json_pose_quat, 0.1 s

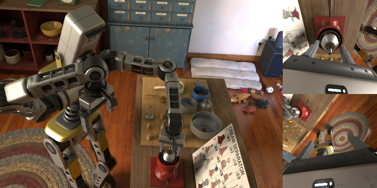R 354 -192 1330, 0 0 -100, 0 -100 0, 110. L 508 103 957, 0 0 -100, -94 -35 0, 68. Base. Camera 840 -676 2036, -41 63 -66, 82 57 4
{"right": {"position": [0.354, -0.192, 1.330], "rotation": [0.000, -1.000, 0.000, 0.000], "gripper": 0.110}, "left": {"position": [0.508, 0.103, 0.957], "rotation": [0.002, 0.822, -0.570, 0.000], "gripper": 0.068}, "base": [0.000, 0.000, 0.000]}

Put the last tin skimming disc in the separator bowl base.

{"left": {"position": [0.500, 0.111, 0.979]}}
